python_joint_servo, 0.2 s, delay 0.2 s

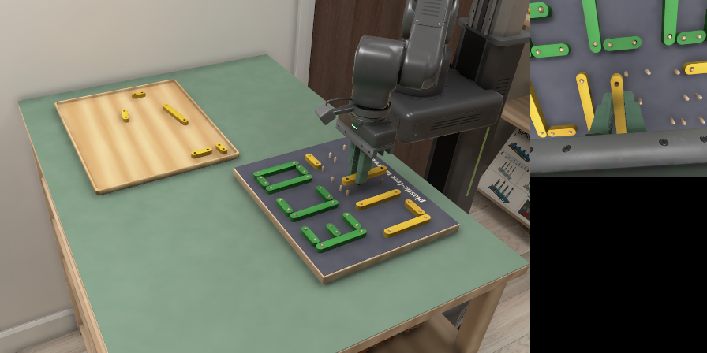R joints -50 42 87 0 50 45, 435 339 60, 0 -1 -100, 9 -100 1, 13. Torso joints 470. Base. Camera 932 1029 654, -33 -74 -59, -92 39 3
arm.servo_j([-0.865, 0.741, 1.520, -0.008, 0.881, 0.777])
arm.gripper.move(0.013)
torso.move(0.470)
base.move(0.000, 0.000, 0.000)

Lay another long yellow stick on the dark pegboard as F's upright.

arm.servo_j([-0.873, 0.750, 1.523, 0.000, 0.866, 0.778])
arm.gripper.move(0.000)
